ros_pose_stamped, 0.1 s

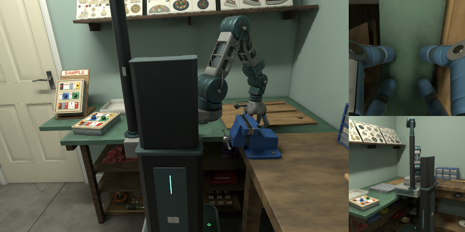R 189 -403 20, 0 0 -100, 78 -63 0, 53, tips 0 -36 157, 37 0 158, 0 36 158, -37 0 158. Base. Camera -894 -99 539, 92 10 -37, 8 -100 -6
pose: {position: {x: 0.1888, y: -0.4028, z: 0.0199}, orientation: {x: -0.902, y: -0.432, z: 0.001, w: 0.001}}
gripper: {position: 0.0528}
thumb: {thumb_x: 0.0000, thumb_y: -0.0358, thumb_z: 0.1574}
index: {index_x: 0.0366, index_y: 0.0000, index_z: 0.1576}
middle: {middle_x: 0.0000, middle_y: 0.0360, middle_z: 0.1575}
ring: {ring_x: -0.0366, ring_y: 0.0000, ring_z: 0.1575}
base: {forward: 0.0000, left: 0.0000, turn_left: 0.000}

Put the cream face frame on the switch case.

pose: {position: {x: 0.2019, y: -0.4096, z: 0.0188}, orientation: {x: -0.902, y: -0.432, z: 0.001, w: 0.000}}
gripper: {position: 0.0541}
thumb: {thumb_x: 0.0000, thumb_y: -0.0360, thumb_z: 0.1575}
index: {index_x: 0.0366, index_y: 0.0000, index_z: 0.1577}
middle: {middle_x: 0.0000, middle_y: 0.0366, middle_z: 0.1576}
ring: {ring_x: -0.0366, ring_y: 0.0000, ring_z: 0.1576}
